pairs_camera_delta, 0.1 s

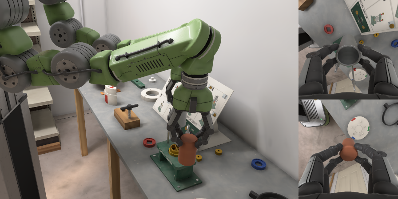R 100 98 723, -2 89 46, 99 8 -10, 26, tips 19 -20 147, 18 22 147, -18 23 146, -18 -21 147. L 123 4 1109, -3 89 46, 99 8 -9, 41, tips 19 28 146, 18 -29 146, -18 -28 146, -18 28 146. Base. Camera 756, 2 -89 -46

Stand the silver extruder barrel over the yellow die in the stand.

R: position x=+0 y=+0 z=-1 rotation rx=+0.0 ry=+0.0 rz=+0.0 grip=-15 thumb thumb_x=+0 thumb_y=+8 thumb_z=-2 index index_x=+1 index_y=-12 index_z=-3 middle middle_x=+1 middle_y=-14 middle_z=-4 ring ring_x=+1 ring_y=+14 ring_z=-4 | L: position x=+13 y=-4 z=-44 grip=-15 thumb thumb_x=+0 thumb_y=-17 thumb_z=-6 index index_x=+2 index_y=+25 index_z=-8 middle middle_x=+2 middle_y=+24 middle_z=-7 ring ring_x=+2 ring_y=-24 ring_z=-8 | base forward=+0 left=+0 turn_left=+0.0
